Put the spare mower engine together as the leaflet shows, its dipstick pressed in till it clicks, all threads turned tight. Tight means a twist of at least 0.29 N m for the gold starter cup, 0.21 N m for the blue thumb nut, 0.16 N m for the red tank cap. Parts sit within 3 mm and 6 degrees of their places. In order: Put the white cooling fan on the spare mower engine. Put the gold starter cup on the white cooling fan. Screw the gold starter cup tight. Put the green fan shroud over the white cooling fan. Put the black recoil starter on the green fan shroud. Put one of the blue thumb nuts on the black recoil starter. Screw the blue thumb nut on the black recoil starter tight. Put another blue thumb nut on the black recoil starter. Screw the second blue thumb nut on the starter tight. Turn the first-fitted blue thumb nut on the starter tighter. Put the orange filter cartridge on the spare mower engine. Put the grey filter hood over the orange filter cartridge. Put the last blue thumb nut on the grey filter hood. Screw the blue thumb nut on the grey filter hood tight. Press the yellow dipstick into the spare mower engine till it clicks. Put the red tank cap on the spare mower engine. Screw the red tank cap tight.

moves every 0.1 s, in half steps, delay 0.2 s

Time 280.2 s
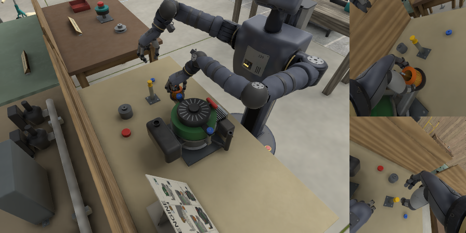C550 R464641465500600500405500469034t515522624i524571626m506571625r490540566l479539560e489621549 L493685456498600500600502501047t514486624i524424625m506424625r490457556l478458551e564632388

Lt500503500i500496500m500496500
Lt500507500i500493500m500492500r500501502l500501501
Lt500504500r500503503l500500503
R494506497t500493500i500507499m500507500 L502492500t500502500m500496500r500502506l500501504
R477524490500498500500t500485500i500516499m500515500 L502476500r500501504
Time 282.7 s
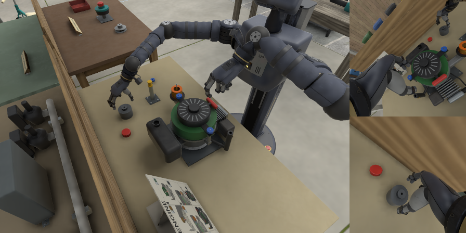C550 R422695446500600500414500449088t515495624i524598625m506598625r490540566l479539560e482641529 L536636399499600500592501539063t515492624i524415625m506415625r490460566l479461560e616613356

L561510419500486500500
L562510417500486498500e586526493
L560510416500486498500
L559510418498486500500
L556508424498486500500
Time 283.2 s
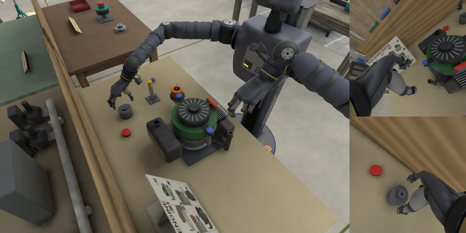C550 R421695446500600500414500449088t515495624i524598625m506598625r490540566l479539560e482641529 L554638376500600501586500551063t515492624i524415625m506415625r490460566l479461560e640622352

L546508438500488498500
L533506457500492498500
R500500502 L518502476
L506500491
L500500498
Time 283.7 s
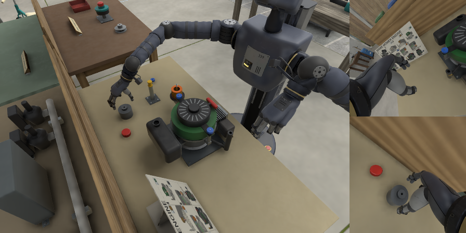C550 R422695446500600500414500449088t515495624i524598625m506598625r490540566l479539560e482640529 L568641358500600501579499561063t515492624i524415625m506415625r490460566l479461560e657629353

hold
hold
R500520500
R500538500
R500542500
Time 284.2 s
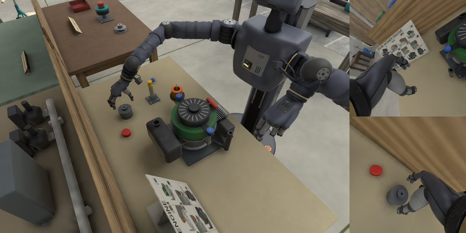C550 R421696446500600500414500449088t515495624i524598625m506598625r490540566l479539560e482640530 L569641357500600500579500561063t515492624i524415625m506415625r490460566l479461560e658629354

R500536500
R500530500
R502526500
R502518500
R500510500
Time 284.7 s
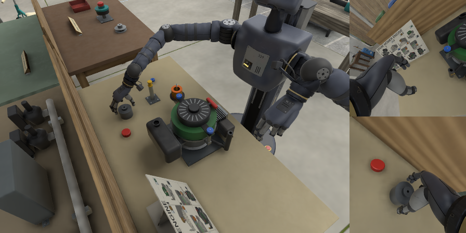C550 R421706446500600500414500449088t515495624i524598625m506598625r490540566l479539560e482645529 L568641357500600500579500561063t515492624i524415625m506415625r490460566l479461560e658629354

hold
R500500500
Rt500505500i500495500m500496500
Rt500513500i500487500m500488500
Ri500487500m500488500
Rt500504500i500499500m500498500
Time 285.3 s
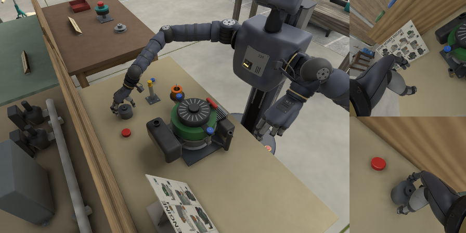C550 R422708446500600500414500449086t515496624i524597625m506597625r490540566l479539560e482646528 L568641357500600500579500561063t515492624i524415625m506415625r490460566l479461560e658629354

Rt500505501i500499501m500501500l500500499
Rt501512501i499496501m500497500r500500497l500500498
R500496500t501517500i499491500m500492499l501500497
R500482500i499490500r500500497
R500466500m500492499r500500497l501501497
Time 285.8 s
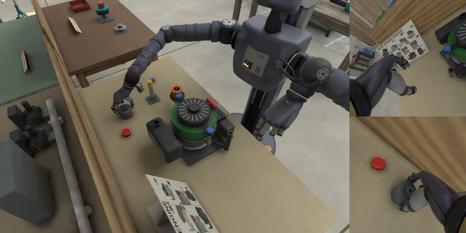C550 R422708446500600500414500449070t515506625i524590626m506590625r490540565l479539559e482646528 L568641357500600500579500561063t515492624i524415625m506415625r490460566l479461560e658629354

R500458500t500516499
R502456500r500500497l500500498
R500456500r500500497l500500498
R500460500
R500472500r499501497l500501498
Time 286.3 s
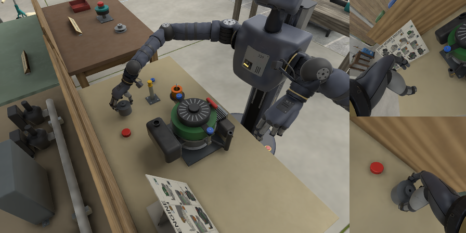C550 R422699446500600500414500449068t515506625i524589626m506589625r491540561l479540555e482643529 L568641357500600500579500561063t515492624i524415625m506415625r490460566l479461560e658629354

R500486500
R500494500
Rr500501499l500501499
hold
hold
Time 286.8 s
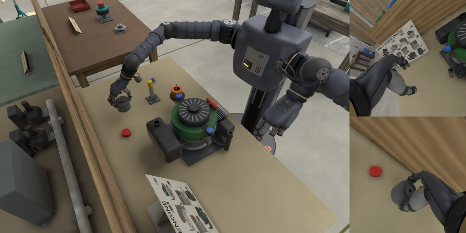C550 R421693446500600500414500449068t515506625i524589626m506589625r490541557l479540552e482641530 L568641357500600500579500561063t515492624i524415625m506415625r490460566l479461560e658629354

R518480503500492500500t501516499r500502499l500501499e502484512
R536458506500482500500
R551438508500474500500 L502498500
R562428508500470498500
R564422508500468498500
R564424508500468500500
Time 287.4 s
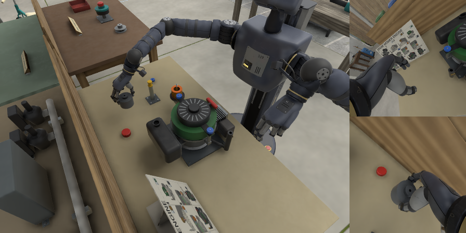C550 R428685447500600500421500439068t515506625i524589626m506589625r490543556l478542551e483637535 L568641357500600500579499561063t515492624i524415625m506415625r490460566l479461560e658629354

R566424508500466500500
R566424508500466498500e510474524
R567430509500468498500
R571442509500468498500
R577456510500466498500
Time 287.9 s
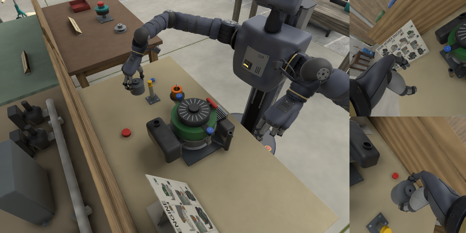C550 R446664450500600500444500417068t515506625i524589626m506589625r490543556l478542551e485631544 L568641357500600500579499561063t515492624i524415625m506415625r490460566l479461560e658629354

R581470511500466498500
R585486511500468498500
R592498510498468498500
R595508511500468498500
R593516513500468498500e511502522
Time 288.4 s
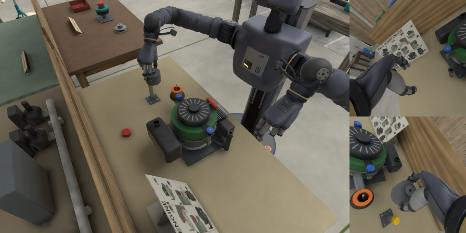C550 R468653453500600500472500404068t515506625i524589626m506589625r490543556l478542551e488630551 L568641357500600500579499561063t515492624i524415625m506415625r490460566l479461560e658629354

R581526511500472498500
R564532508500478498500
R538542504500488498500
R516548501500494498500
R504544501
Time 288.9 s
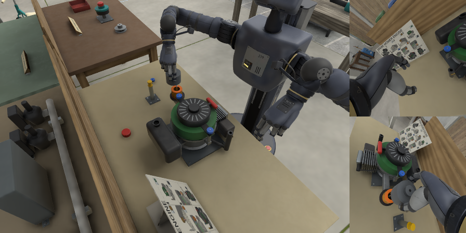C550 R491659456500600500499500400068t515506625i524589626m506589625r490543556l478542551e490632557 L569641357500600500579499561063t515492624i524415625m506415625r490460566l479461560e658629354

R500536500
R500522500
R500508500
R500502500
hold
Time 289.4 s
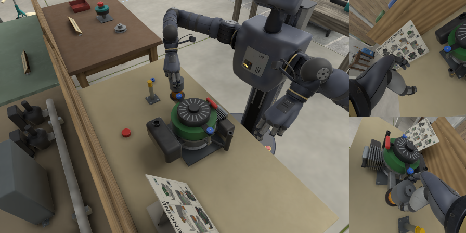C550 R493669456501600500502500400068t515506625i524589626m506589625r490543556l478542551e491636558 L568641357500600500579500561063t515492624i524415625m506415625r490460566l479461560e658629354

hold
R500510500498502500500
R500520500
R500528500
R502532500
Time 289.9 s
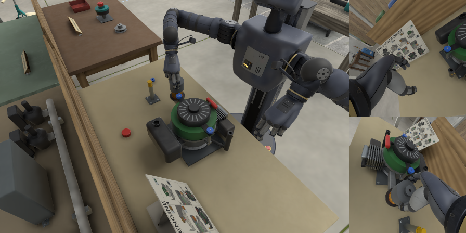C550 R493671456501600500501500400068t515506625i524589626m506589625r490543556l478542551e491636559 L569641357500600500579500561063t515492624i524415625m506415625r490460566l479461560e658629354

R502536500
R500534500
R500528500
R500520502
R500516500
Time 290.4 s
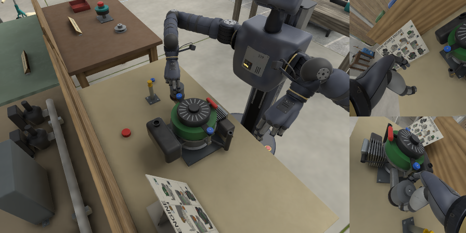C550 R494680456501600500501500400068t515506625i524589626m506589625r490543556l478542551e491639560 L569641357500600500579500561063t515492624i524415625m506415625r490460566l479461560e658629354

R500514500
hold
hold
hold
R500502500t501512500i500493500m499494500
R500500500t500504500i500498500m500498500
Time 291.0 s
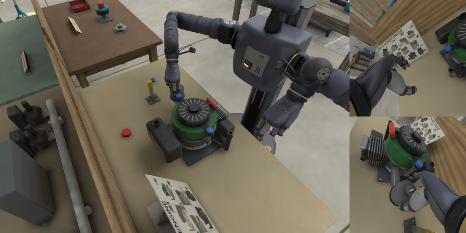C550 R494683456501600499501499400068t515506625i524589626m506589625r490543556l478542551e491640560 L569641357500600500579500561063t515492624i524415625m506415625r490460566l479461560e658629354

Rt500499500i500501500m500501500
Rt500498500i500502500m500502500
Rt500497500i500503500m500503500
Rt500496500i500504500m500504500
Rt500494500i500505500m500505500r500498504l500498503
Rm500504500r500499504l500499503
R500494502r500498507l501498506
R500478502l501499502
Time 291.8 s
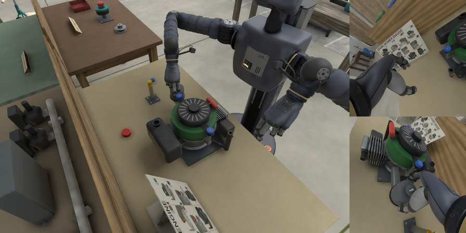C550 R494683456501600500501500400079t515500624i524594626m506594625r490543556l478542551e491640560 L569641357500600500579499561063t515492624i524415625m506415625r490460566l479461560e658629354

R500460500r500500504l501498503e500482500
R500446498r500500502l501499503
R497440506t500506500i500495500m500494500r500500503l500500504
R484448526t500512500i500489500m500488500r500499502
R470460548i500489500m500488500l500500501
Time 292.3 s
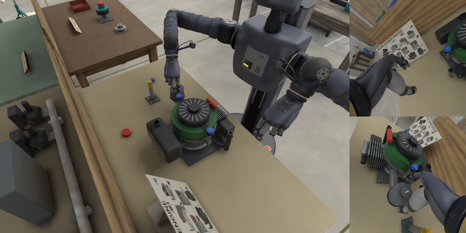C550 R493675456501600499501499400084t515497624i524596626m506596625r490541564l479539557e491637560 L568641357500600500579500561063t515492624i524415625m506415625r490460566l479461560e658629354

R457474568t500511500i500489500m500488500
R449482581t500510500i500489500m500489500
R447488583t500509500i500496500m500495500
R449498581t500502500i500495500m500496500
R451510577502500502500t500502500
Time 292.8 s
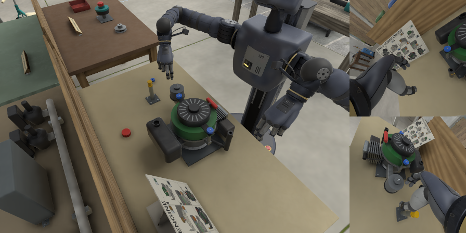C550 R484665471501600499501499400052t515513625i524580626m506579625r490540566l479539560e498637570 L568641357500600500579500561063t515492624i524415625m506415625r490460566l479461560e658629354

R454522574m500498500
R455536570t500500499
R457548566t500501500
R460558563t500501500
R460564563
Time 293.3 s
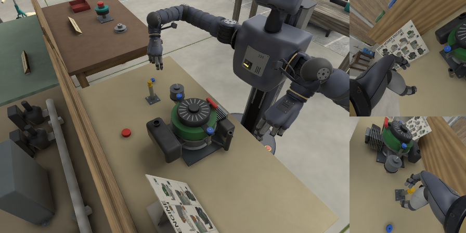C550 R470669492500600499501499400043t515517624i524576626m506575625r490540566l479539560e508640581 L569641357500600500579500561063t515492624i524415625m506415625r490460566l479461560e658629354

R460568563
R460568561
R463568557
R470564550
R481556531
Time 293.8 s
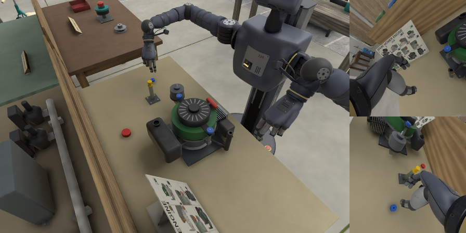C550 R459687509501600500501500400042t515518624i524576626m506575625r490540566l479539560e513641586 L569641357500600500579500561063t515492624i524415625m506415625r490460566l479461560e658629354

R492546515
R497530504
R498514500
hold
hold
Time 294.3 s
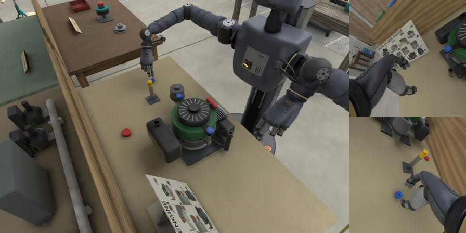C550 R454701517500600500501500400042t515518624i524576626m506575625r490540566l479539560e513641586 L568641357500600500579500561063t515492624i524415625m506415625r490460566l479461560e658629354

R502520500500500502500
R502540500
R502542500
R500534500
R500530500
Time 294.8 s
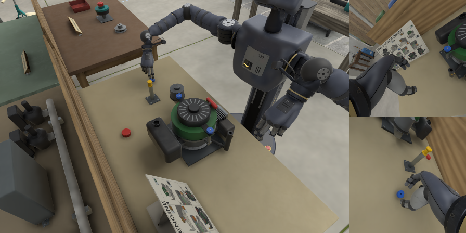C550 R454706517500600500501500400042t515518624i524576626m506575625r490540566l479539560e513642585 L569641357500600500579500561063t515492624i524415625m506415625r490460566l479461560e658629354

R500526498
R502518500
R500508500
R500502500
hold
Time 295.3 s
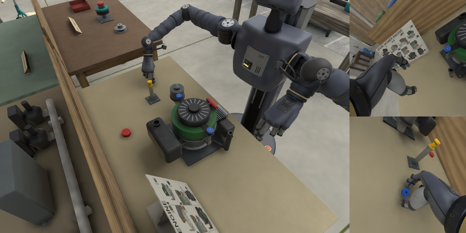C550 R454714517500600500501500400042t515518624i524576626m506575625r490540566l479539560e512642584 L568641357500600500579500561063t515492624i524415625m506415625r490460566l479461560e658629354

Rt500504500i500495500m500496500
Rt500512500i500487500m500488500
Rt500512500i500487500m500488500
Rt500511500i500493500m500493500
Rt500501500i500496500
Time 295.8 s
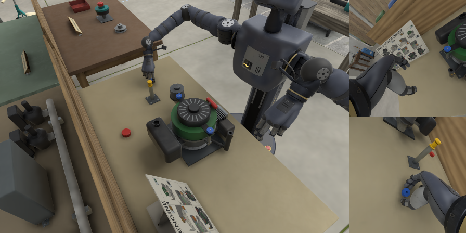C550 R454714517500600500501500400028t515525625i524568626m506568626r490540566l479539560e511642584 L568641357500600500579500561063t515492624i524415625m506415625r490460566l479461560e658629354

Rt501505498i499496498m500497498
Rt501511496i499492497m500493497r500500497l500500498
Rt502518495i498492497m500492497l501500497
R500496500r500500497
R500478500t501517495i499492498r500500497l501501497
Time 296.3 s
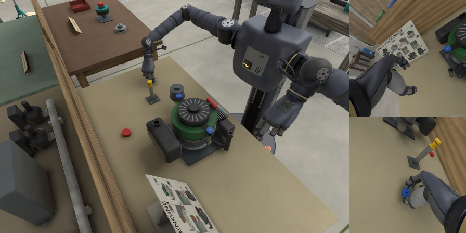C550 R454714517500600500501500400020t515528624i524562625m506564625r490540564l479539558e512642584 L568641357500600500579500561063t515492624i524415625m506415625r490460566l479461560e658629354

R500460500m499492497r500500497
R500452500r500500497l500500498
R500452500r500500497l500500498
R500466500
R500482500r500501498l500501498
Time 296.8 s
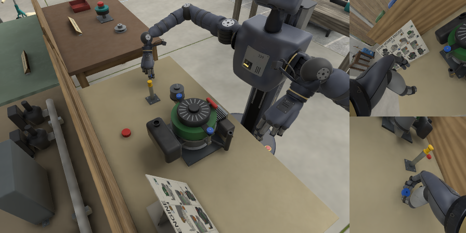C550 R454706517499600500501500400019t515529624i525563625m506564625r491540560l479539555e513642585 L569641357500600500579500561063t515492624i524415625m506415625r490460566l479461560e658629354

R500492500
hold
Ri498491497r499501499l500501499
hold
R503498496
R513486480r500501499l500501499
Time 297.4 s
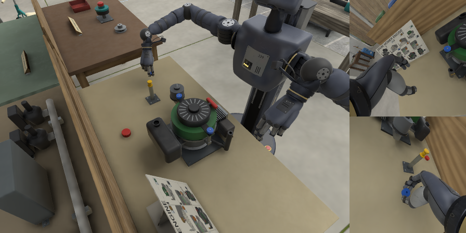C550 R454702517500600500501500400019t515529624i525562625m506564625r490541558l479541552e514641586 L568641357500600500579500561063t515492624i524415625m506415625r490460566l479461560e658629354

R525472459
R538458441
R546450428
R548448425
R548448425
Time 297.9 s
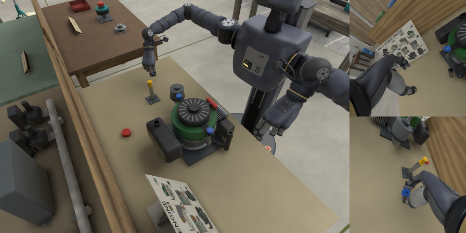C550 R459696508500600500501500400019t515529624i524562625m505564625r490542556l478542551e514641586 L568641357500600500579500561063t515492624i524415625m506415625r490460566l479461560e658629354

R549446423
R549446423
R550448425
R550448425
R549448423e455490452 Le502500500
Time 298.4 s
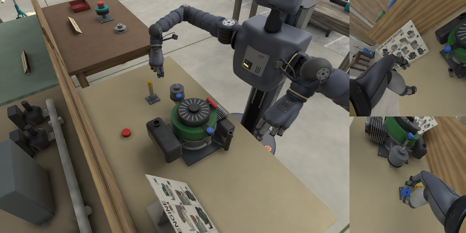C550 R473681487499600500501500400019t515529624i524562625m505564625r490542556l478542551e508641581 L569641357500600500579500561063t515492624i524415625m506415625r490460566l479461560e658629354

R549446423e454482444
R548446425
R546452426
R540468439
R529486456
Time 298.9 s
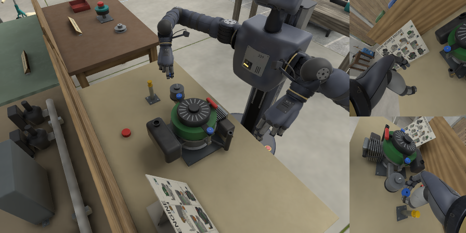C550 R487667466499600500501500400019t515529624i524562625m505564625r490542556l478542551e495638566 L568641357500600500579500561063t515492624i524415625m506415625r490460566l479461560e658629354

R516500476
R505508493
hold
hold
hold
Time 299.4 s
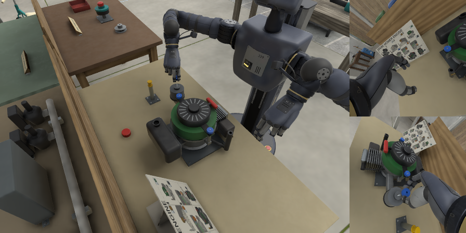C550 R494663456499600500501500400019t515529624i524562625m505564625r490542556l478542551e490636557 L569641357500600500579500561063t515492624i524415625m506415625r490460566l479461560e658629354

hold
Re502490500
Re505476505
Re507468505
Re509466507
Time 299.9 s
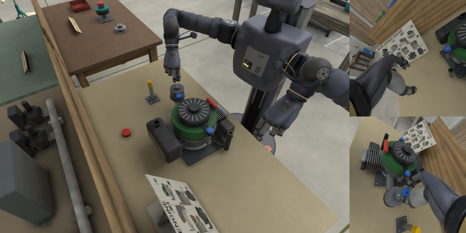C550 R494663456500600500501500400019t515529624i524562625m505564625r490542556l478542551e490636557 L568641357500600500579499561063t515492624i524415625m506415625r490460566l479461560e658629354

Re509466506
Re509470506
Re508472501
Re510468504
Re510466502
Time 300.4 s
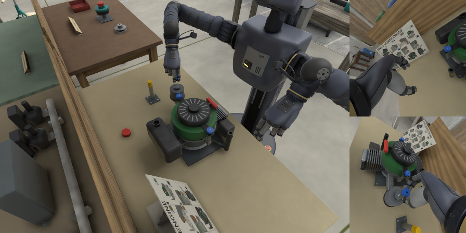C550 R494663456500600500501500400019t515529624i524562625m505564625r490542556l478542551e492627559 L569641357500600500579499561063t515492624i524415625m506415625r490460566l479461560e658629354

Re512464502
Re514460500
Re514462498
Re512466498
hold
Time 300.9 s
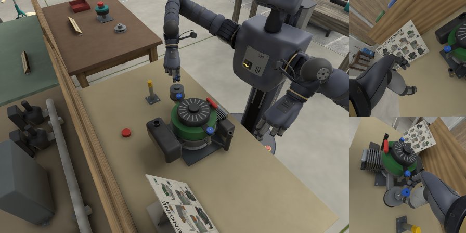C550 R494663456500600500501500400019t515529624i524562625m505564625r490542556l478542551e496617560 L569641357500600500579499561063t515492624i524415625m506415625r490460566l479461560e658629354

hold
hold
hold
R500510500
R500520500500498500500
R500526500e494514499
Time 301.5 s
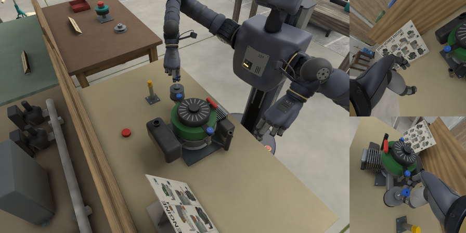C550 R494663456500600500501500400019t515529624i524562625m505564625r490542556l478542551e497613560 L568641357500600500579499561063t515492624i524415625m506415625r490460566l479461560e658629354

R500526500e492520499
R500526500e492520499
R500524500e494518499
R500520500e494516497
R500516500e496512499
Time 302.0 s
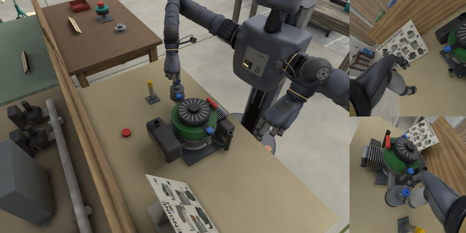C550 R494670456500600500502500400019t515529624i524562625m505564625r490542556l478542551e495617559 L568641357500600500579500561063t515492624i524415625m506415625r490460566l479461560e658629354

Re498506500
hold
hold
R500502500502510500500e498508502
R500502500500520500500
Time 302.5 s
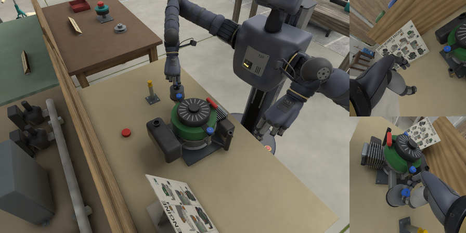C550 R494673456500600500502500400019t515529624i524562625m505563625r490542556l478542551e495619560 L569641357500600500579500561063t515492624i524415625m506415625r490460566l479461560e658629354

R500502500500528500500
R500502500500536500500
R500504500500552498500e495504491
R500504502500570498500e487514480
R498504502502582500500e478508462
